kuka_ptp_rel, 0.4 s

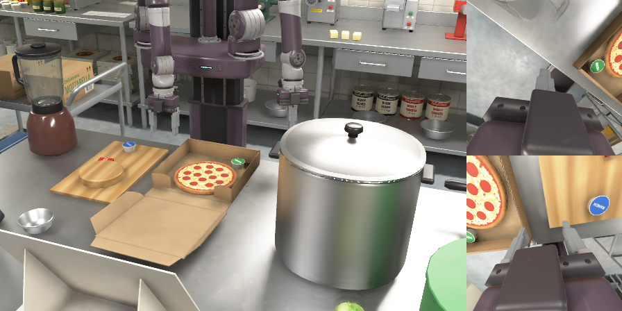R joints -34 26 44 97 -14 9 48, 351 -3 965, 9 1 -100, 0 -100 -1, 70. L joints 56 0 64 105 77 6 -107, 236 412 999, 17 8 -98, 43 -90 0, 0. Torso joints 859. Base. Camera 1798 748 1681, -84 -29 -45, -33 94 1

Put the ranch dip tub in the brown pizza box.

R: PTP_REL {A1 16.18, A2 -8.70, A3 10.54, A4 2.17, A5 -15.63, A6 -6.17, A7 -6.59}
L: PTP_REL {A1 0.05, A2 0.20, A3 -0.14, A4 -0.04, A5 -0.05, A6 0.02, A7 0.01}
